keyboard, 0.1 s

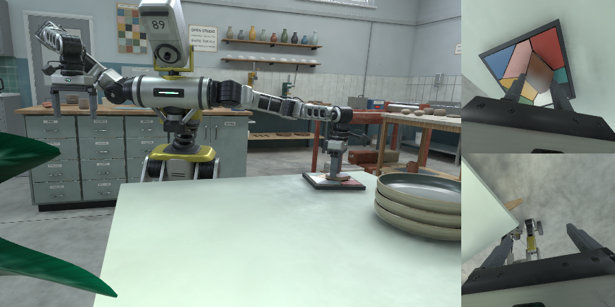R -492 101 972, 0 100 0, -99 0 10, 110. L 389 291 1066, 0 100 0, -52 0 -85, 51. Base. Camera 341, 1 21 98, 100 -3 0

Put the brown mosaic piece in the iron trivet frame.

L> f2 x10
